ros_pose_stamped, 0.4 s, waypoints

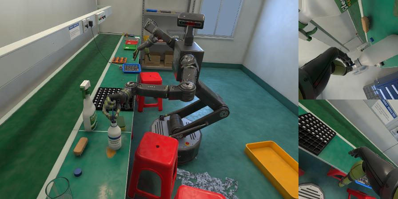R 359 26 209, 0 0 -100, 100 0 0, 96, tips 15 -12 123, 21 106 124, 4 106 125, -13 107 122, -28 104 102. L 476 714 172, -20 97 -10, -98 -21 -4, 3, tips 14 -38 125, 24 -56 126, 7 -56 126, -10 -41 61, -21 -40 55. Camera 357 1353 653, -5 -86 -52, -100 2 6
right_pose: {position: {x: 0.3594, y: 0.0264, z: 0.2086}, orientation: {x: -0.707, y: -0.707, z: 0.001, w: 0.000}}
right_gripper: {position: 0.0960}
right_thumb: {thumb_x: 0.0149, thumb_y: -0.0120, thumb_z: 0.1231}
right_index: {index_x: 0.0211, index_y: 0.1056, index_z: 0.1242}
right_middle: {middle_x: 0.0039, middle_y: 0.1063, middle_z: 0.1253}
right_ring: {ring_x: -0.0126, ring_y: 0.1067, ring_z: 0.1216}
right_little: {little_x: -0.0282, little_y: 0.1043, little_z: 0.1022}
left_pose: {position: {x: 0.4757, y: 0.7143, z: 0.1724}, orientation: {x: -0.583, y: 0.457, z: 0.513, w: 0.434}}
left_gripper: {position: 0.0029}
left_thumb: {thumb_x: 0.0143, thumb_y: -0.0381, thumb_z: 0.1253}
left_index: {index_x: 0.0239, index_y: -0.0557, index_z: 0.1259}
left_middle: {middle_x: 0.0067, middle_y: -0.0564, middle_z: 0.1257}
left_ring: {ring_x: -0.0096, ring_y: -0.0407, ring_z: 0.0611}
left_little: {little_x: -0.0214, little_y: -0.0399, little_z: 0.0551}

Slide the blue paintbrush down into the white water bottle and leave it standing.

right_pose: {position: {x: 0.3597, y: 0.0267, z: 0.2085}, orientation: {x: -0.707, y: -0.707, z: 0.000, w: 0.000}}
left_pose: {position: {x: 0.4757, y: 0.7147, z: 0.1712}, orientation: {x: -0.583, y: 0.459, z: 0.513, w: 0.432}}
left_gripper: {position: 0.0353}
left_thumb: {thumb_x: 0.0151, thumb_y: -0.0202, thumb_z: 0.1242}
left_index: {index_x: 0.0239, index_y: -0.0727, index_z: 0.1258}
left_middle: {middle_x: 0.0067, middle_y: -0.0734, middle_z: 0.1255}
left_ring: {ring_x: -0.0096, ring_y: -0.0408, ring_z: 0.0632}
left_little: {little_x: -0.0215, little_y: -0.0399, little_z: 0.0575}
